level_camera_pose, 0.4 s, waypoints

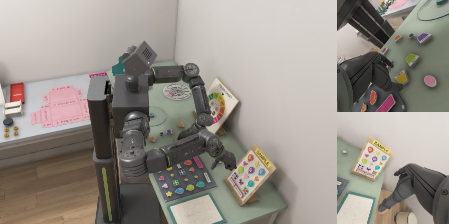R 280 962 816, 0 100 0, 100 0 8, 60, tips 13 -11 103, 13 88 104, 5 36 62, -9 33 56, -18 33 50. L 151 1220 1213, 0 100 0, 99 0 15, 33, tips 12 -8 104, 13 -71 105, 5 -36 62, -9 -34 55, -19 -34 49. Base. Camera 1265, 3 64 77, 100 -5 0
R570740454500600500600500508060t500500500i500500500m500500500r500500500l500500500 L538805553500600500599500515033t500500500i500500500m500500500r500500500l500500500 B500500500

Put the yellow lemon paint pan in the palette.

Ri501501500m501500501r500500501 L538806553501600500599499514033i499500500r500499500l501500499
